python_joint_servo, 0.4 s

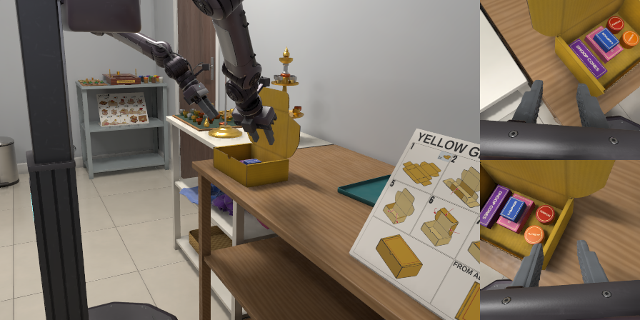R joints 46 67 -94 112 -8 -24 72, 448 -186 158, 53 34 -78, 53 -85 -1, 40. L joints 14 64 -55 113 -19 -22 57, 442 165 168, 50 -41 -76, -63 -78 1, 40. Torso joints 926. Base. Camera -169 -1249 456, 44 85 -28, 89 -45 2
right.servo_j([0.798, 1.176, -1.633, 1.955, -0.140, -0.424, 1.254])
right.gripper.move(0.040)
left.servo_j([0.249, 1.111, -0.966, 1.971, -0.325, -0.392, 0.998])
left.gripper.move(0.040)
torso.move(0.926)
base.move(0.000, 0.000, 0.000)

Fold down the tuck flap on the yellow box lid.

right.servo_j([0.895, 1.219, -1.593, 1.854, -0.282, -0.072, 1.076])
left.servo_j([0.408, 1.028, -0.952, 1.833, -0.552, -0.219, 0.893])
